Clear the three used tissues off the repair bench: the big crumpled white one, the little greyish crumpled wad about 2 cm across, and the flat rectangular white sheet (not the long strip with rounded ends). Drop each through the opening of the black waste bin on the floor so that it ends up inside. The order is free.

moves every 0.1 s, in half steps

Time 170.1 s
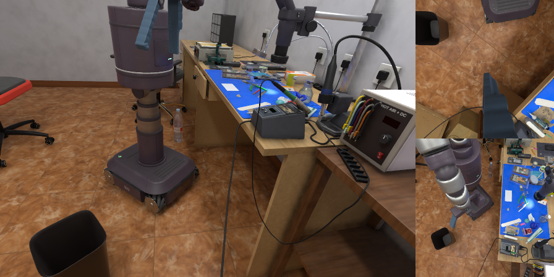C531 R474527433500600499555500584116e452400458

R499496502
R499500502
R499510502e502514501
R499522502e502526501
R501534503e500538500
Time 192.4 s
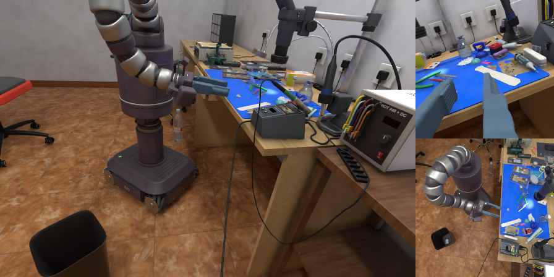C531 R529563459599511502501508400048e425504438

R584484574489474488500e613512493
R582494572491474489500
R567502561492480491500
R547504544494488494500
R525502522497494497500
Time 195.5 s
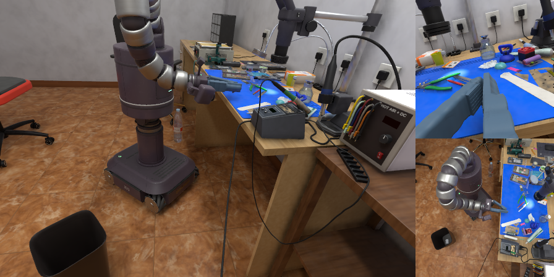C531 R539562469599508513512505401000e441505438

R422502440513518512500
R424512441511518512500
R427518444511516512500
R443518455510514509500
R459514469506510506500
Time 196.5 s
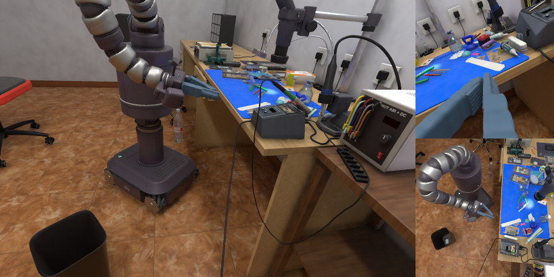C531 R516567452598520496492517402000e415501440

hold
hold
R479506485503504503500
R457518470508510507500
R438530456510516509500
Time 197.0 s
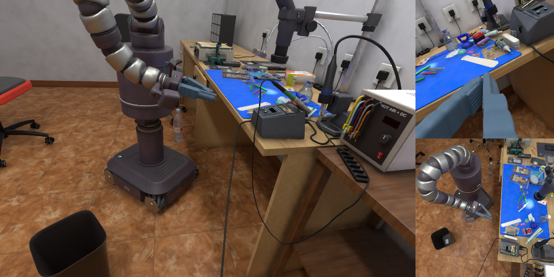C531 R512569448597522493488520403000e412500440

R428540448510520514500
R421548444512520516500
R421548444514520517500
R424550447514520517500
R424552449512520516500
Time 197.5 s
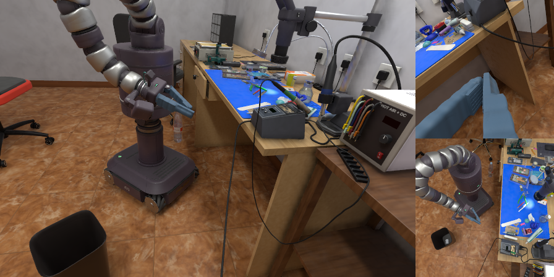C531 R491583433591536479468528409000e395501443

R424554449512520516500
R422558449512522516500e475504499
R425558452512520516500
R426558427510520514500e479514493
R427562431512520514500
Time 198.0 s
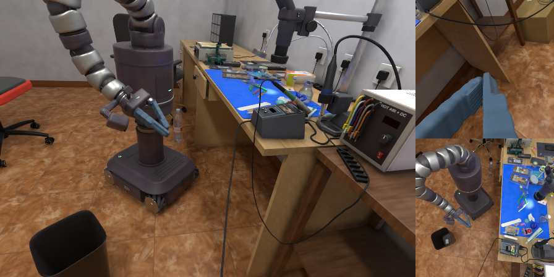C531 R469599422580551469448532421000e388503444

R430552428509520511500e480520498
R428558434510518516500
R421558452509522518500
R421560450509524518500
R424558454512522516500
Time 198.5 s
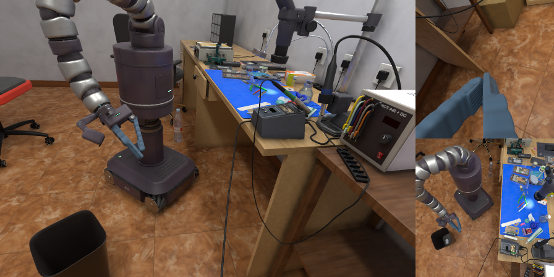C531 R449615405568562461432533434000e382509442

R422558453512522516500
R419558450511522518500
R424556455509522518500
R420556454509522518500
R418558454511522518500
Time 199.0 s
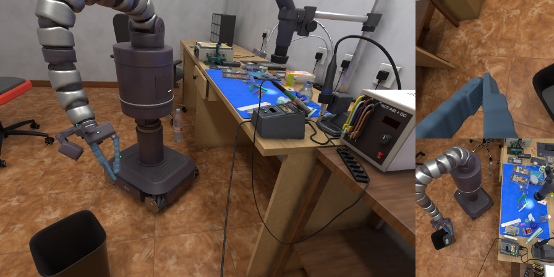C531 R428631392552574457418529452000e383515438

R418556454509524518500
R420556454509524519500
R419558456509524519500
R417554456507524519500
R419554458507524519500
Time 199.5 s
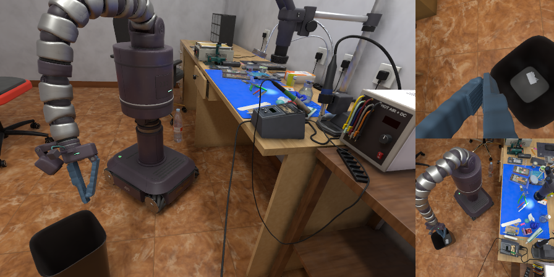C531 R405647380532584456406521472000e385525432

R418558460507526519500e509548486
R415558457504526520500
R420558462504526520500
R421554459502526521500
R435546465498522518500
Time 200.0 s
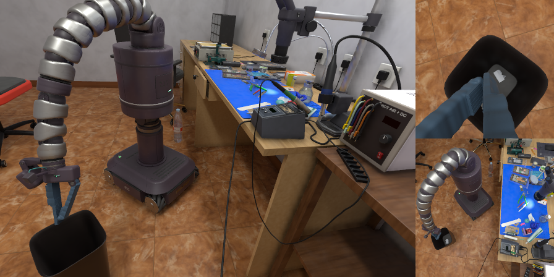C531 R383664370509590457400507494000e386540429

R451532474498516514500
R473516485497510510500
R492502491
hold
R503496499
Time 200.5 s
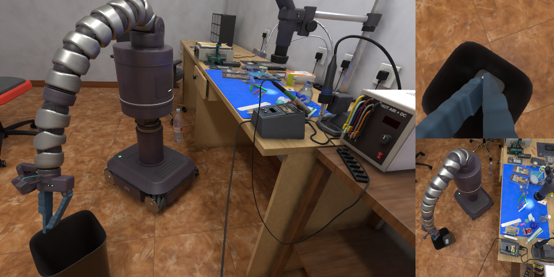C531 R376668366500590456400500502000e390547429

hold
R502496501500500500510
hold
hold
hold
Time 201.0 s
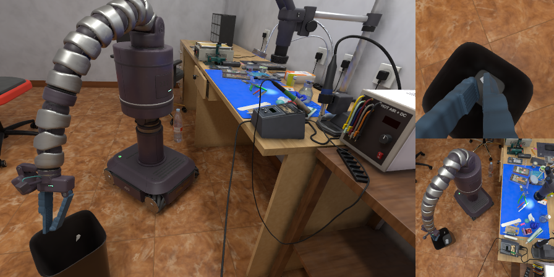C531 R377668366499590456400500502010e390547429

R501496503499500502514
hold
R499496502
hold
R499496502500500500524
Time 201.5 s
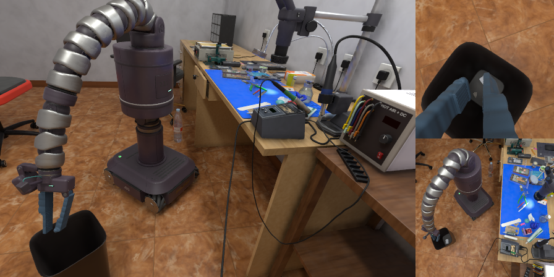C531 R376668366499590456400500502024e390547429

R501496503
hold
hold
hold
hold
R525480508499494496500
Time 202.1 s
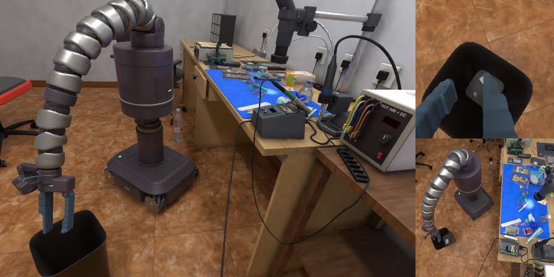C531 R377668366499590456400500501048e390547429

R552460514500488492500
R570442524502482488500
R586436533502478486503
R593430537502478486500
R598432541502478486500
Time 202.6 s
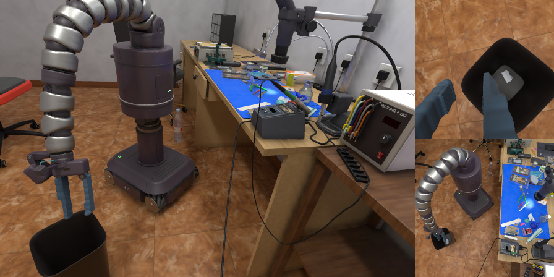C531 R398653372515589458402509484051e390530427

R598430543500476487500
R595434546500478487500
R595434546500478487500
R594432542500478487500
R593434545499478489500
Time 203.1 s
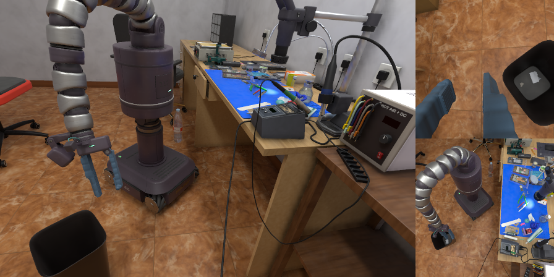C531 R422636382530586460407517466051e397512428

R591430543497478489503
R591432543497478489500
R589432542497480489500
R588432542497480489500
R588432542495480488500
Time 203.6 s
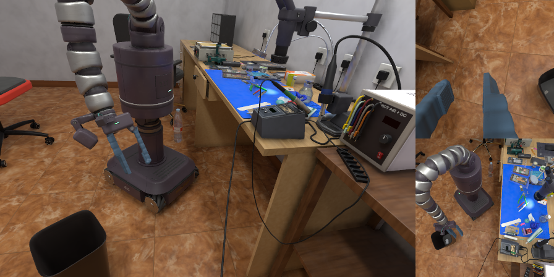C531 R446618393544582463416522450054e404497432

R588432542493478487500
R589434544495478488500
R589432544495480488500
R589434544493480487503e650458511
R589434544492478485500
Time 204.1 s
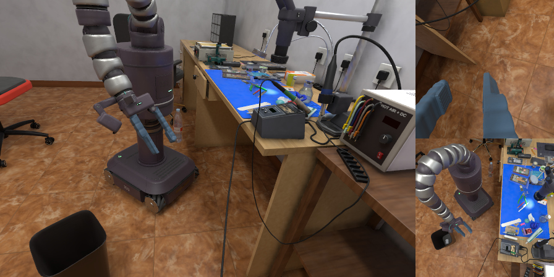C531 R467603401555576466427525437057e415485435

R602424557492474485500
R613416567490472484500
R610422565490474484500
R595436552490478484500
R591440545490480484503
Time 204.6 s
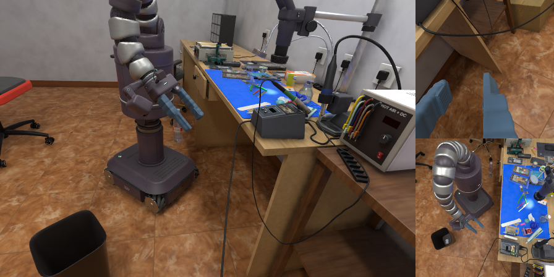C531 R494584415569567472444525421058e443474443

R593442550492478485500
R595446552492478487500
R595448552492478487500
R597448553492478485500
R595452552492478485500
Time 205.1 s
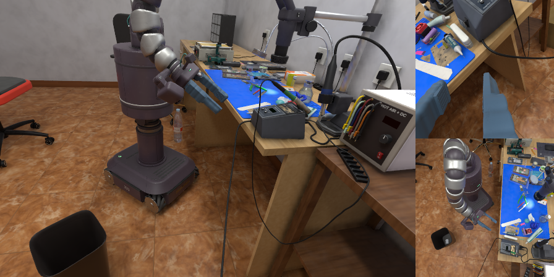C531 R519571428580557481462523410060e458468451

R595456552492478487500e587504544
R598460556490478486500
R599466558490478486503
R594472554492480487500
R596474555492480487500
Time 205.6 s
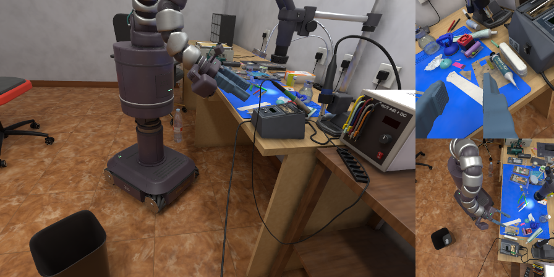C531 R546562443588547493483518403063e478468460

R599478558492480487500
R597484557489480488500
R597490557489480488500
R597494559491480489500
R597498559491480489500
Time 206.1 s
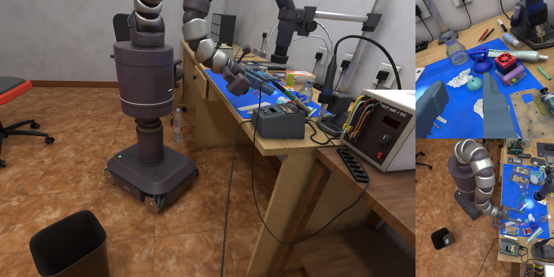C531 R573560458592538507503510401063e494473466

R595500557491482489503
R594504556491482489500
R590506555491484489500
R576504546490486491500e547536529
R553502531494490494500
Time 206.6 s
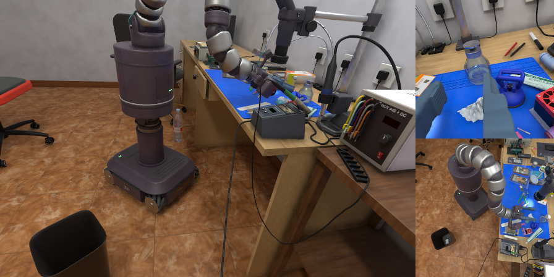C531 R597561472593530519520500402066e508482472

R526500517497496495500
R506500506
hold
hold
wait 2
R498498499
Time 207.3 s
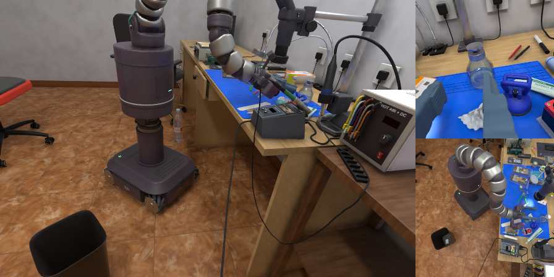C531 R599561473594529519520500402066e510484473

R497498497
hold
hold
hold
R505510506
R512526510
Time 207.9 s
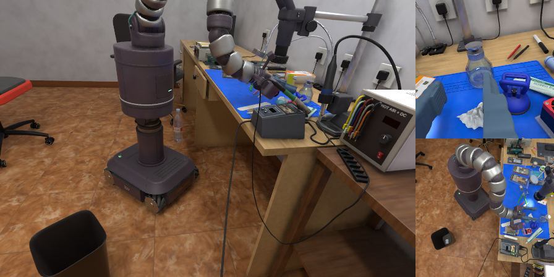C531 R599563473594529519520500402066e511485473

R514532510
R510528507500500500500
R505524506
R501518503
R497512501
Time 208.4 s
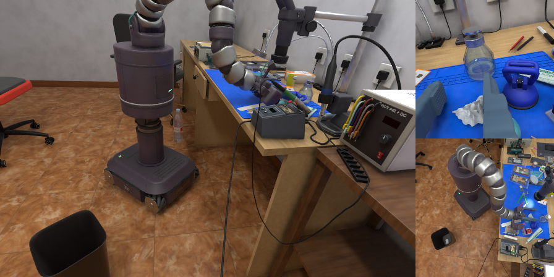C531 R602570475594529520520500402066e513493471

R497510501
R497506501
R497506501501500503460
R497506501501500503460
R497506501499500502460
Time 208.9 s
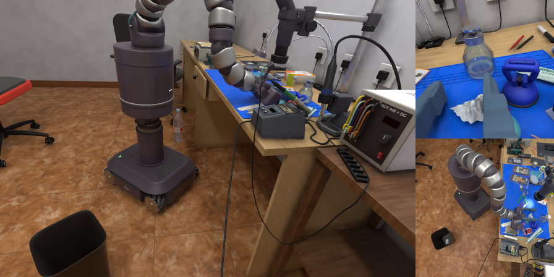C531 R602571475594529520521500402066e513494471

hold
hold
R497506501499500502460
R497506501499500502464
hold
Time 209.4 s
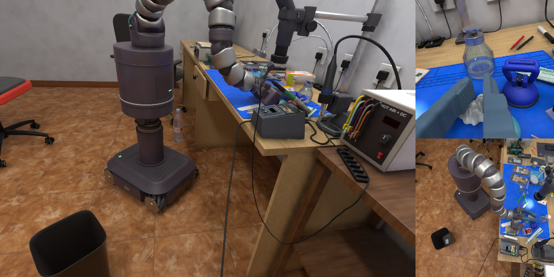C531 R602571475594528520521499402010e513494471

hold
hold
hold
hold
R494470500
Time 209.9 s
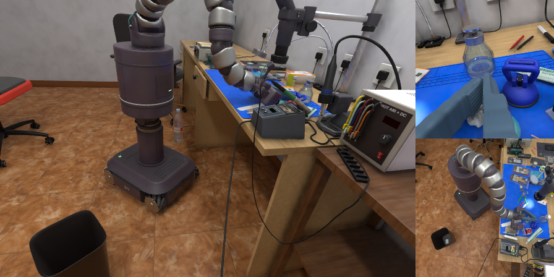C531 R602571475594529520521500402000e513493471

R484436497
R457426491
R428444482502500501500
R410464466505506504500
R410482453508514509500
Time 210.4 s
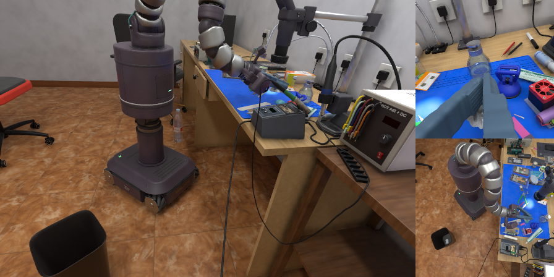C531 R586557468594531516516502401000e504478471

R410492447510516509500
R415496449510516509500e455478488
R426498454508514509500
R447498467505510506500
R474498482503506503500
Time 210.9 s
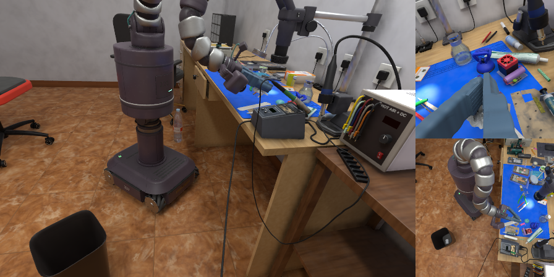C531 R567557457593537506503510401000e492472467

R491498495
R497498501
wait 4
R499498504
hold
hold
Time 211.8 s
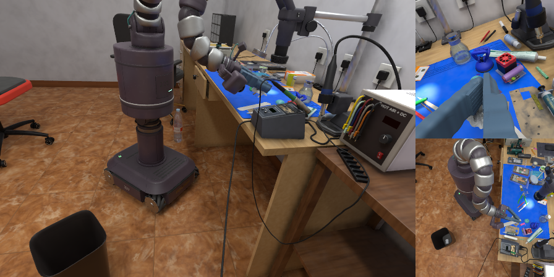C531 R567557457592538506503510401000e492472467

R499496502
hold
R485498493501504503500
R463500478505508506500
R436504463506514506500
R415510451508518509500
R408516446509520511500
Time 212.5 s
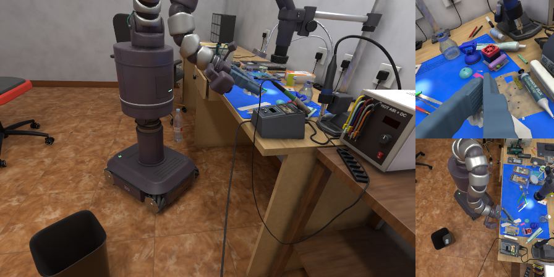C531 R554559449591542499492514401000e484469463

R405518443511520512500
R406522444509520511500
R408526444508520513500e457502483
R406532444508520513500e461504484
R410536447508520513500
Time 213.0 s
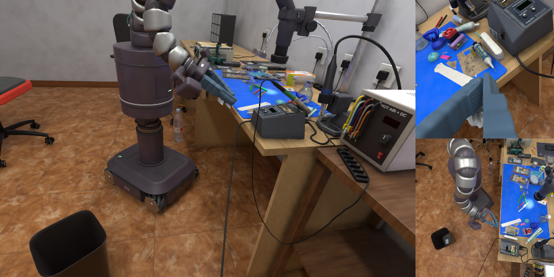C531 R528567434584552487472522406000e469469456

R409540449508522513500
R407544448508522515500
R411546449508520515500
R412548452508518513500
R410552453508520513500
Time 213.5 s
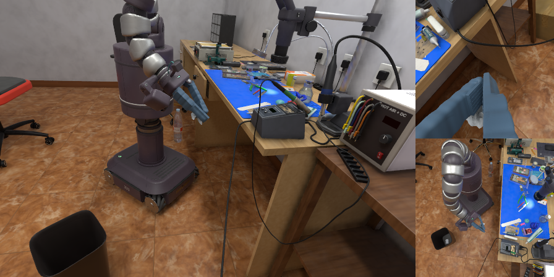C531 R504580420575563478453525415000e452473446

R411552458508520513500
R411552458508520513500
R411554456508520513500
R411558458508520513500
R412558460508520513500
